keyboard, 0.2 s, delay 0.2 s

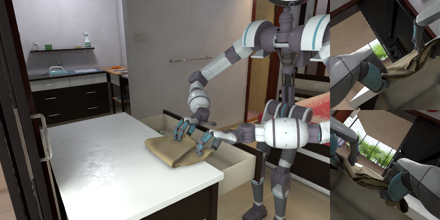R 63 517 1111, -50 67 -56, -45 -75 -49, 16, tips 22 38 153, 30 74 155, 6 75 155. L 154 520 963, -69 66 -29, 61 75 27, 13, tips 21 -39 153, 29 -73 155, 6 -73 154. Base. Camera 1394, -1 30 95, 100 3 0

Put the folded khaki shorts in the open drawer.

R> d1 x16 thumb 1 2 -1 index 0 -6 0 middle 0 -3 -1 L> f1 x13 thumb 0 -3 0 index 0 3 0 middle 0 3 0
